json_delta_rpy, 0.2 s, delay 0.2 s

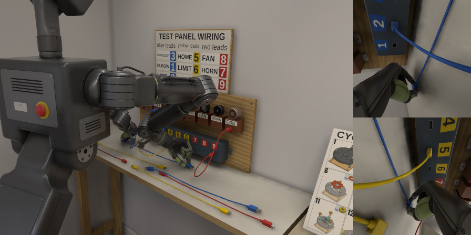R 408 -273 17, -21 -68 -71, 95 -30 1, 4, tips 15 32 124, 16 59 125, 6 43 72, -10 40 64, -22 39 58. L 543 121 18, 24 67 -71, -94 34 0, 3, tips 15 -32 124, 16 -58 125, 6 -43 72, -10 -40 64, -21 -39 57. Base. Camera -579 -670 509, 88 40 -27, 42 -91 1

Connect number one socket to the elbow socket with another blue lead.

{"right": {"position": {"x": 3.0, "y": 0.1, "z": 41.9}, "rotation": {"roll": 0.1, "pitch": 0.0, "yaw": 5.6}, "grip": 0.00, "index": {"index_x": -0.1, "index_y": -1.2, "index_z": -0.7}, "middle": {"middle_x": 0.0, "middle_y": 0.0, "middle_z": -0.9}, "ring": {"ring_x": 0.0, "ring_y": 0.0, "ring_z": -1.0}, "little": {"little_x": 0.8, "little_y": 0.5, "little_z": -1.7}}, "left": {"position": {"x": -12.4, "y": -7.1, "z": 7.5}, "rotation": {"roll": -0.3, "pitch": -0.3, "yaw": -6.5}, "grip": 0.00, "middle": {"middle_x": 0.0, "middle_y": 0.0, "middle_z": -0.9}, "ring": {"ring_x": 0.0, "ring_y": 0.0, "ring_z": -1.4}, "little": {"little_x": 0.0, "little_y": -0.1, "little_z": -1.6}}}
